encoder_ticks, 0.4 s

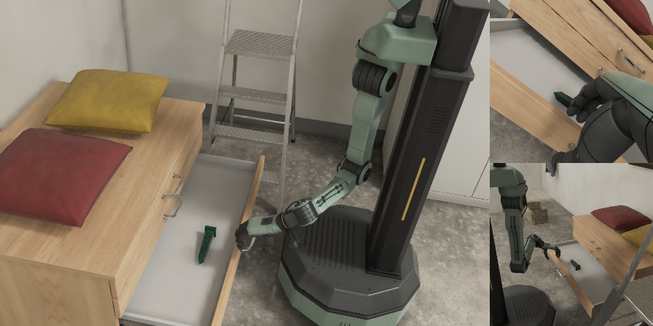R joints -62 -11 109 -43 -77 63, 389 279 434, 19 -4 -98, 98 1 19, 62, tips 20 16 149, 28 96 150, 5 97 150, -16 97 145. Torso joints 318. Camera 249 1474 1756, 12 -78 -61, -98 -20 5
1347,1926,3287,1557,1174,2761,62,20,16,149,28,96,150,5,97,150,-16,97,145,318

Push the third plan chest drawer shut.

1268,1932,3133,1502,1240,2948,61,20,15,149,28,96,150,5,97,150,-16,97,145,318
